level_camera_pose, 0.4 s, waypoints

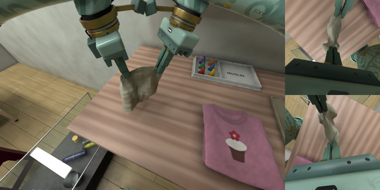R 55 216 290, -31 95 -8, -28 -1 96, 6. L -49 207 256, 22 97 7, 29 0 -96, 3. Base. Head 8 50. Camera 397, 0 77 64, 100 0 0
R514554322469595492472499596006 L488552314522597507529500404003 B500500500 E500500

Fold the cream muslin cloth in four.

R515557313434575501500499600005 L490545312513599501500501400004 E499500
